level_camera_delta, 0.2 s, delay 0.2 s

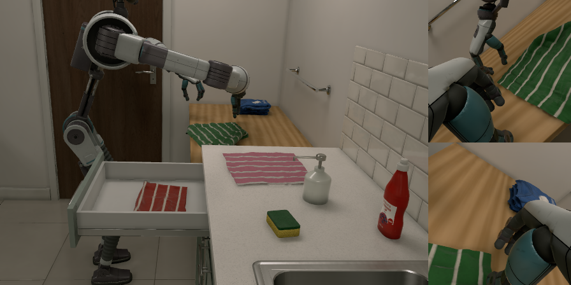R 156 626 2329, 1 100 3, 10 -3 99, 42, tips 21 26 153, 30 89 154, 6 89 154. L -102 555 2380, 11 99 -1, -98 11 16, 45, tips 21 -25 153, 30 -90 155, 6 -91 154. Base. Camera 1503, 2 33 94, 100 -5 0

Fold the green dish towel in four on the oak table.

R497512501499467501499t500500500m500500500 L500500500500500500501t500500500i500500500m500500500 B500500500
